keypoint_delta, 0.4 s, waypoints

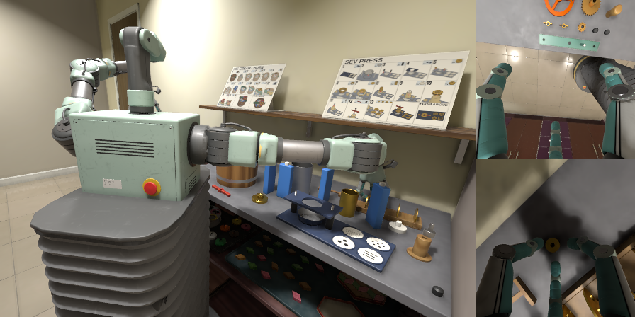R 581 376 830, 37 90 22, -34 35 -87, 44, tips 0 -30 147, 26 15 147, -26 15 146. L -485 118 1162, 0 100 0, 99 0 -11, 142, tips 0 82 147, 71 -41 147, -71 -41 147. Base. Camera 1213, 1 28 96, 100 -4 0

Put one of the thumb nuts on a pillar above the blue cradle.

R531508534459534461449503447t500500500i500500500m500500501 L500500500 B500500500
